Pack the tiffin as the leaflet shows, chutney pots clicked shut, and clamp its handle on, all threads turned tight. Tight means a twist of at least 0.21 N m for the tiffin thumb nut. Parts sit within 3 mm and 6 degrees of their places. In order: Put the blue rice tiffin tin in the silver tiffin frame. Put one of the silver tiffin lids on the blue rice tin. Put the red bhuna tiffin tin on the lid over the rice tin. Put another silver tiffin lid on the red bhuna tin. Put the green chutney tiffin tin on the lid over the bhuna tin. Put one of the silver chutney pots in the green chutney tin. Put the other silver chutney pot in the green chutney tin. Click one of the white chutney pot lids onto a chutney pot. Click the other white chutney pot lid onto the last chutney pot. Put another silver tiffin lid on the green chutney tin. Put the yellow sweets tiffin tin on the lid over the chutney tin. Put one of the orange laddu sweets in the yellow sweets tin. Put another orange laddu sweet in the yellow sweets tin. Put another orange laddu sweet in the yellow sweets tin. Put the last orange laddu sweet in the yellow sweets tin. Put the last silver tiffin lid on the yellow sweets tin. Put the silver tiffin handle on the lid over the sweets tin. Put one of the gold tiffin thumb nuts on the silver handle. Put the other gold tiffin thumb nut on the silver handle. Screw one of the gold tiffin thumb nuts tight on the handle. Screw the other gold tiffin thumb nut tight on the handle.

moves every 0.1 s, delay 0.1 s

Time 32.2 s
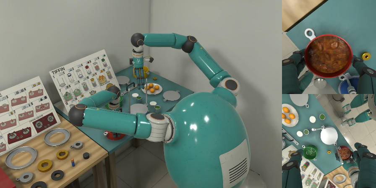C534 R502702585500600500519500402126t500424645i512574647m488574647e571661606 L470758548500600500480500598109t500563647i512437647m488437647e440684481

R531527532 L501446501
R533530534e537516526 L501442500
R533530534e538514522 L500442500
R534530534e538515519 L500443500
R534531535e539517517 L502442502
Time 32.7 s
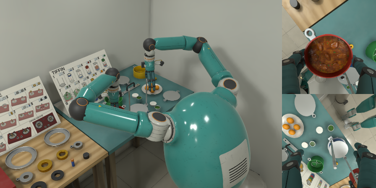C534 R519717602500600500519500402126t500424645i512574647m488574647e590668620 L470730548499600500481500598109t500563647i512437647m488437647e443673478

R533530535e539518514 L507445507
R534531536e538517511 L513447513
R534530535e536513507 L519452520
R534531534500501500500 L525459525
R534530534 L531472532500501500500
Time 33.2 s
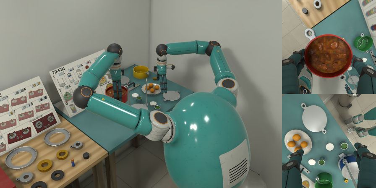C534 R538734621500600500519500402126t500424645i512574647m488574647e611678627 L475701553499600500481500598109t500563647i512437647m488437647e448662487

R533530533 L536488537
R528526530 L538499540
R523520524 L537505540500501501500e523492543
R514512514 L533507534
R506505506 L526505526
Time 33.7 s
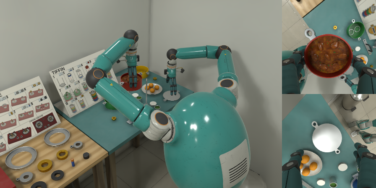C534 R554749638500600500518500402126t500424645i512574647m488574647e627685628 L494695573499600499482501598109t500563647i512437647m488437647e458656512

L515502516
L505501507
R500500499 L501499502
L501499500
hold
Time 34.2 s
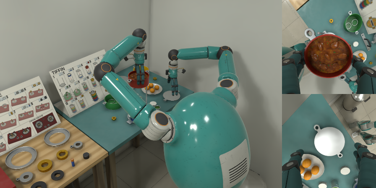C534 R556750640500600500518500402126t500424645i512574647m488574647e629685628 L502697581498600499482500598109t500563647i512437647m488437647e464656520

hold
R500500500
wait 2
L498509502
L497520505
L497524504500499500500
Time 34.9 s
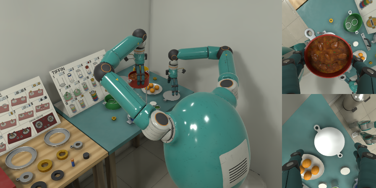C534 R556750640500600500518500402126t500424645i512574647m488574647e629685628 L502698582498600500482500598109t500563647i512437647m488437647e463656521

L500520501
L500512500
hold
hold
hold
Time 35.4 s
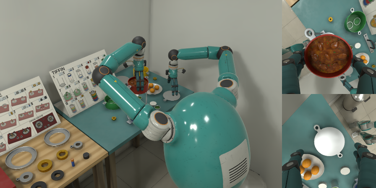C534 R556750640500600500518500402126t500424645i512574647m488574647e629685628 L501707583498600500482500598109t500563647i512437647m488437647e461660521

L500500499
L500502499
L500504500
L500505500
L501504500
L501504500
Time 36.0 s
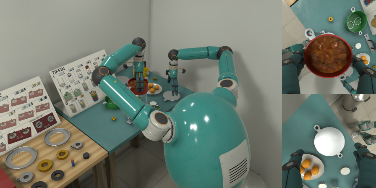C534 R556750640500600500518500402126t500424645i512574647m488574647e629685628 L501710583499600499482500598109t500563647i512437647m488437647e461661521

L500504500
L500504500
L500504500
L500503500
hold
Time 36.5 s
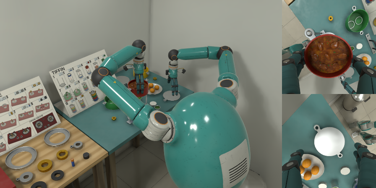C534 R556750640500600500518500402126t500424645i512574647m488574647e629685628 L501713583499600500482500598109t500563647i512437647m488437647e460663522

hold
L500511500
L500525500
L500534500
L500536500e495512501
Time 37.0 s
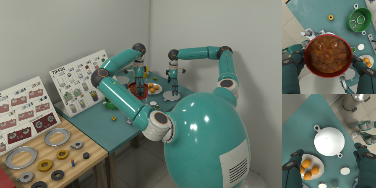C534 R556750640500600500518500402126t500424645i512574647m488574647e629685628 L501719583499600499482500598109t500563647i512437647m488437647e459666522

L500538500
L501536500
L500532500
L500524500
L500515500
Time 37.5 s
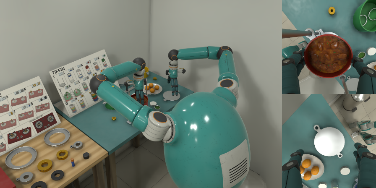C534 R556751640500600500518500402126t500424645i512574647m488574647e629685628 L501739583499600499482500598109t500563647i512437647m488437647e457674524

L500509499
L500503499
hold
L500500500
hold
R500502500 L500501500t500484502i500513502m500513502
R500511500 L500500500t500495501i500505501m500504501
